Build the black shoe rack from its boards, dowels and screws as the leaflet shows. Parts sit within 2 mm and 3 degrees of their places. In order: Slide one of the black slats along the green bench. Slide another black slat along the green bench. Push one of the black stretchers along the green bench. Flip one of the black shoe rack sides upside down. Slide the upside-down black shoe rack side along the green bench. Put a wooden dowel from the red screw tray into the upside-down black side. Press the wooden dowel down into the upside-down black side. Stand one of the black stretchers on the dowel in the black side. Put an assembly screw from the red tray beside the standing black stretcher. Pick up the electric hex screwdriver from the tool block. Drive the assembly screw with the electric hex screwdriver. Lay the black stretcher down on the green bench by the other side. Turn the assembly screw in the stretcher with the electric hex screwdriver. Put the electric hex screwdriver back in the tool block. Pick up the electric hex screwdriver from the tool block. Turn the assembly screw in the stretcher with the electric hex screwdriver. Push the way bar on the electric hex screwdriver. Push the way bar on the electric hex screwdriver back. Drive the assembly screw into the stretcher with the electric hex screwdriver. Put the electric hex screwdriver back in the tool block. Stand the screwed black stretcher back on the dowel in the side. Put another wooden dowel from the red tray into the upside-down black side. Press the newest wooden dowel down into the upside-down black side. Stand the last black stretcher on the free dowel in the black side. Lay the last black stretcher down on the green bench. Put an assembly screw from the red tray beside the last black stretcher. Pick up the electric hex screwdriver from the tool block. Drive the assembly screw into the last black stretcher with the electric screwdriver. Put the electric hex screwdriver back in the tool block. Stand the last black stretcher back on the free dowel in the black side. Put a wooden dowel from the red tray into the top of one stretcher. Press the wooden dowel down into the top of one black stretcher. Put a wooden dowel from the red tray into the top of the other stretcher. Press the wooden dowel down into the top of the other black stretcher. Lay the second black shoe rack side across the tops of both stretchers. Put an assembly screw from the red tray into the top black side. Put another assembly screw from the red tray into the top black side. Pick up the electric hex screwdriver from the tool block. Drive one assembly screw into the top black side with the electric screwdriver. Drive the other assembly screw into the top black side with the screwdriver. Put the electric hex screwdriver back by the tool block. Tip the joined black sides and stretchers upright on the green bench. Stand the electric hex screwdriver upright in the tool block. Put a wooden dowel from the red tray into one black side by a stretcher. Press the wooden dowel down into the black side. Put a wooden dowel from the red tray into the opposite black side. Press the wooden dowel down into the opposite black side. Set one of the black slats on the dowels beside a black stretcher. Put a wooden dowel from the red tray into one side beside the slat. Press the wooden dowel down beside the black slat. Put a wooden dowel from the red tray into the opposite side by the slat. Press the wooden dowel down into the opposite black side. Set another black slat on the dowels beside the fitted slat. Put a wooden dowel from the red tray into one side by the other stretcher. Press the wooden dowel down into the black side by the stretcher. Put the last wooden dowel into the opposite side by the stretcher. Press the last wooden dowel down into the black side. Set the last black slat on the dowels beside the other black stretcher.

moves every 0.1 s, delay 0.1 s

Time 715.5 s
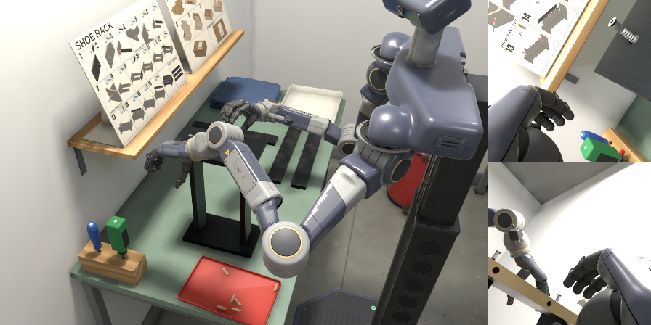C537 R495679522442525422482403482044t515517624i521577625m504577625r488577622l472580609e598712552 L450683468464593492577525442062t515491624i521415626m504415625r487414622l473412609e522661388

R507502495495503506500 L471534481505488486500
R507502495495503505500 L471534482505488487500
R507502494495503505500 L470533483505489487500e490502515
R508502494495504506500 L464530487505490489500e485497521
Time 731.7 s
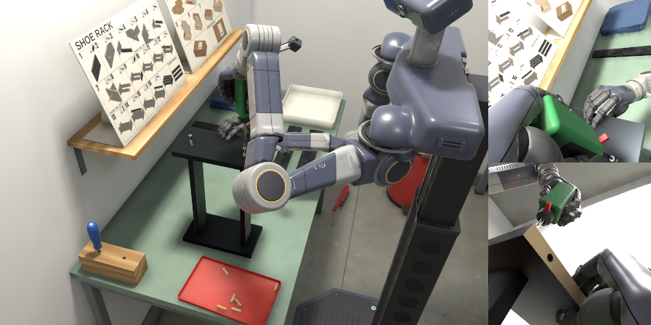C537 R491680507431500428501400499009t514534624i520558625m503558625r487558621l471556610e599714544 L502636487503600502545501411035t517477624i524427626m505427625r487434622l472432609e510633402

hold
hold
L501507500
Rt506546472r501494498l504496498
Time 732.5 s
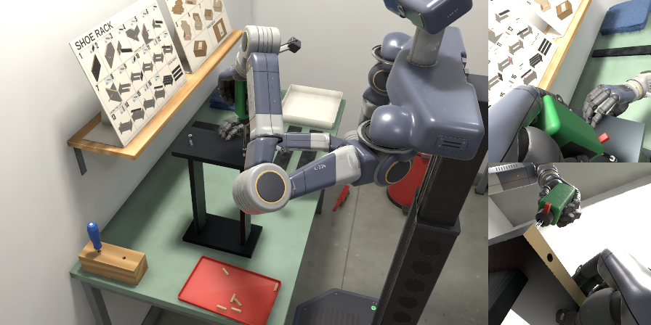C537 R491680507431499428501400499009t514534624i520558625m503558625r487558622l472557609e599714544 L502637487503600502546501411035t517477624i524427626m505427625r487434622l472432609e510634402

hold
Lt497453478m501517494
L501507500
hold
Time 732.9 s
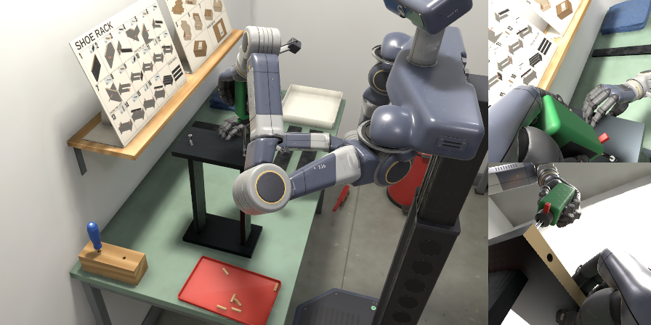C537 R491680507431499428501400500009t514534624i520558625m503558625r487558622l472557609e599714544 L502637487503600502546501411035t517477624i524427626m505427625r487434622l472432609e510634402

hold
L502507501
hold
hold
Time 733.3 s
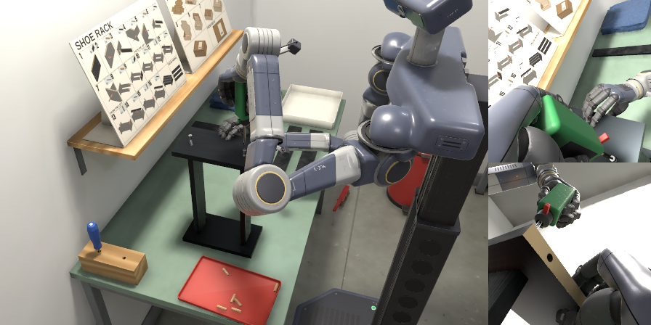C537 R491680507431500428501400499009t514534624i520558625m503558625r487558622l472557609e599714544 L502637487503600502546501411035t517477624i524427626m506427625r487434622l472432609e510635402

hold
Rl502496499 L501506501
L501506500
L502506500
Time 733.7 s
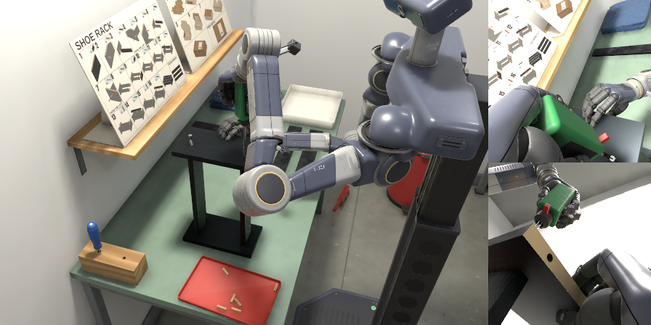C537 R491680507431500428501400499009t514534624i520558625m503558625r487558622l471557609e599714544 L502638487503600502546500411035t518477624i524427626m506428625r487434622l472432609e510635402

L502506501
L502506501
L502506501
hold
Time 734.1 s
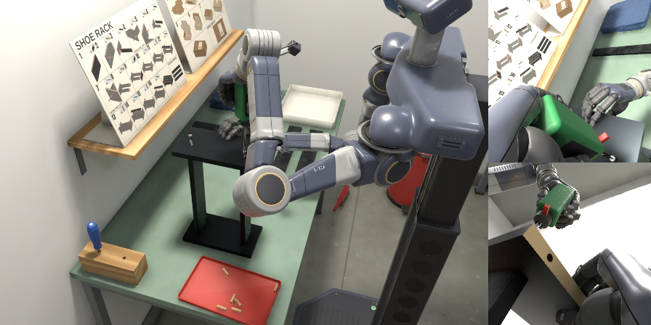C537 R491680507431499428501400500009t514534624i520558625m503558625r487558622l471557609e599714544 L502638487503600502546501411035t518477624i524427626m506428625r487434622l472432609e510635402

L501506501
L501506500
L502506500
L502507501t494453477i496532488m500516494
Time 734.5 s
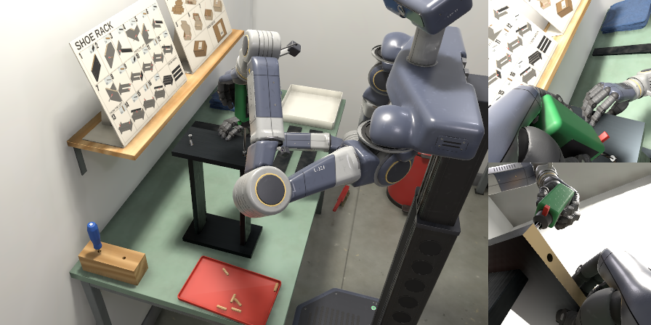C537 R491680507431499428501400500009t514534624i520558625m503558625r487558622l471557609e599714544 L502639487503600502547501412035t520477624i524427626m506428625r487434622l472432609e510635402

hold
hold
hold
hold
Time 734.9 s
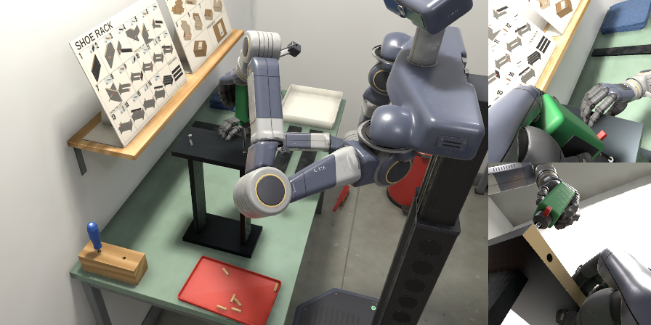C537 R491680507431499428501400500009t514534624i520558625m503558625r487558622l471557609e599714544 L503639488504600503547501412034t522477624i517427625m504429624r487434622l472432609e510636402

L500506499
L501506500
L501506500
L501506500
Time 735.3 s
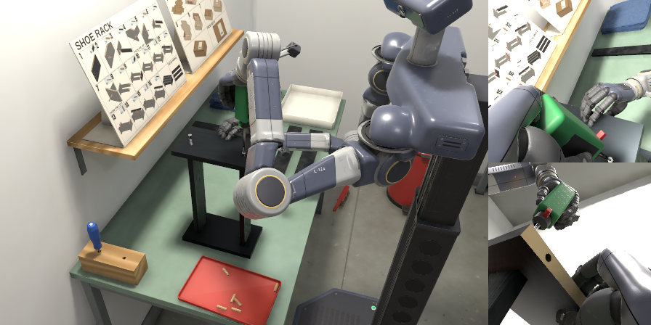C537 R491680507430499428501400499009t514534624i520558625m503558625r487558622l471557609e599714544 L503640487504600503547501412034t522477624i517427625m504430624r487434622l472432609e510636401

hold
Lt490452476i503533488m501514495
hold
hold
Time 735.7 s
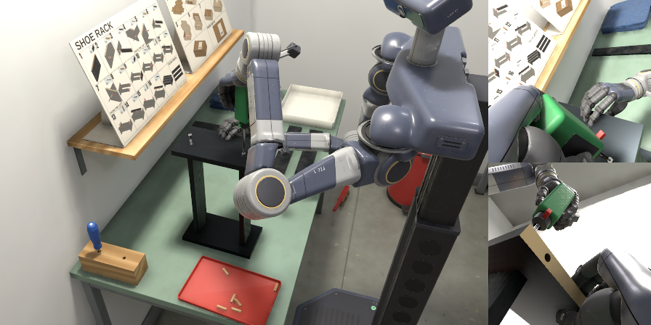C537 R491680507430499428501400499009t514534624i520558625m503558625r487558622l472557609e599714544 L503640487504600503547501412034t522477624i514427625m504430624r487434622l472432609e510637401

R501500501499499499500
hold
hold
hold
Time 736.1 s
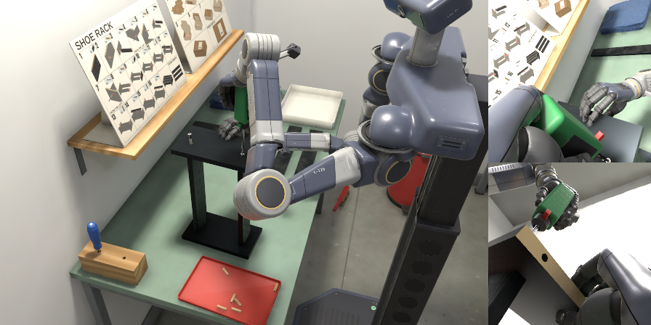C537 R491680507430500428501400499009t514533624i520558625m503558625r487558621l472557609e599714544 L503640487504600503546501411034t520477624i514427625m503430624r487434622l472432609e510637401

Li506534487
hold
Ri500475488r500494498
Li503533488
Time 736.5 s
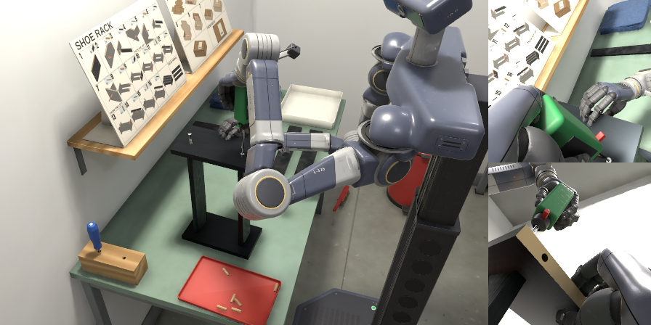C537 R491680507430500428501400499009t514533624i520558625m503558625r487558621l472557609e599714544 L502640487504600503546501411034t519477624i517427625m504429624r487434622l472432609e510637401

hold
hold
Lt493452476i505534487r500504499
hold
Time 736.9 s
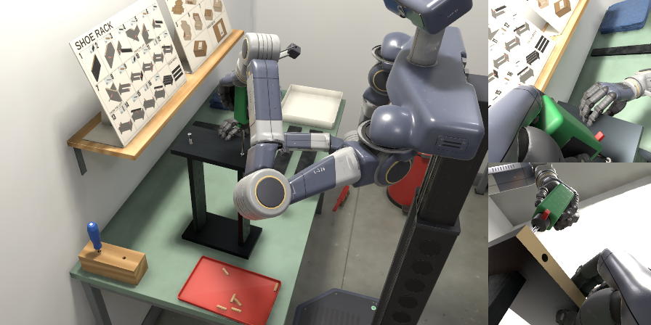C537 R491680507430500428501400499009t514533624i520558625m503558625r486558621l472557609e599714544 L503640487504600503546501411034t519477624i514427625m503429624r487434622l472432609e510637401

Rt506546472r501495498l501495499
Li500532489m501515495r500498500
Lt496452476i499530489
hold
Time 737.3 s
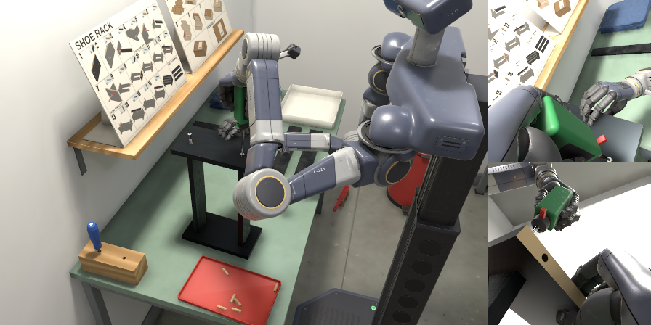C537 R491680507430500428501400499009t514533624i519558625m503558625r486558621l471557609e600714544 L502640487503600502546500411035t512477624i521427626m506427625r487436621l472432609e510637401

Lt499453477r500503499
Lr501506498
L501504501
Lr500499500
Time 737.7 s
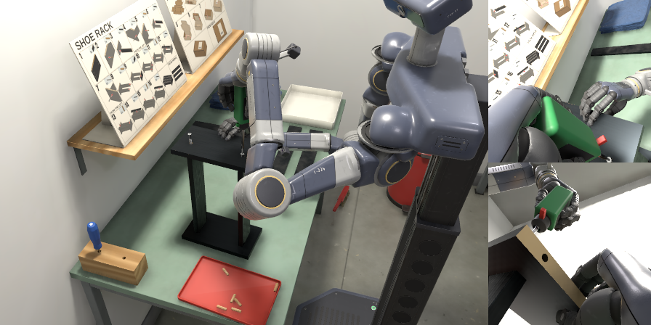C537 R491680507430500428501400499009t514533624i519558625m503558625r486558621l471557610e599714544 L502640487503600502546500411035t512477623i522427626m507427625r488438620l472432609e510637401

Lt499453477r499495502
hold
Lt499453477m499517495r500500501
hold
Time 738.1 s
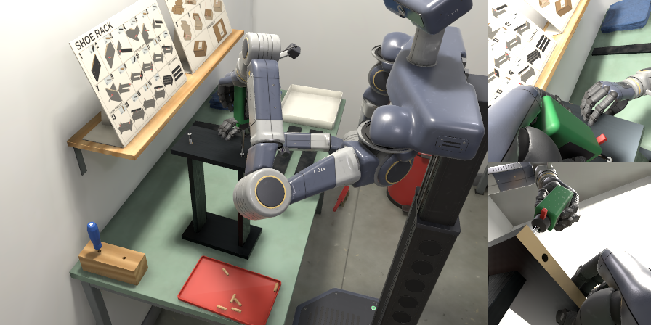C537 R491680507430500428501400499009t514533624i519558625m503558625r486558621l471557610e599714544 L502640487503600502547500412035t514477624i521427626m506427625r487435621l472432609e510637401

hold
Ri500475487l500495499 Li499531489r500496500
hold
L502505501
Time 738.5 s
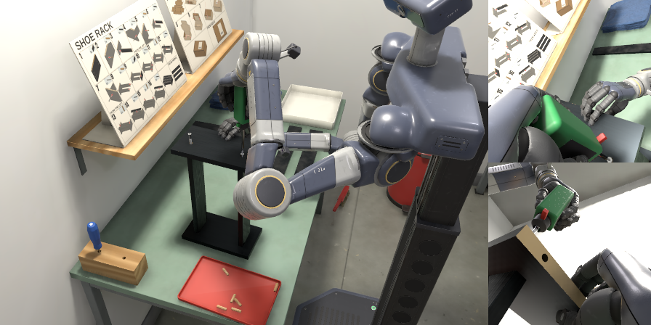C537 R491680507430500428501400499009t514533624i520558625m503558625r486558621l471557610e600714544 L502640487503600502547501412035t516477624i520426626m506428625r487435621l472432609e510637401

Rl500497499 L501506500i500532489m500515495r501507498
L501506499500504499500r501507498
L501507499501504499500
L500507499i501532488m500516495r500501500
